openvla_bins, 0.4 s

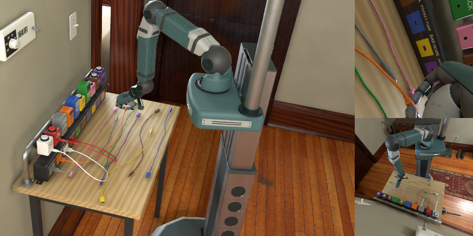R -254 -46 2141, 3 51 86, -98 -14 12, 1, tips 18 35 107, 19 56 108, 6 45 63. Base. Camera 1216, 11 -83 -55

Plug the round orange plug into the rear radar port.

143 99 67 141 108 81 0 129 132 126 129 125 126 128 128 128 128 128 128
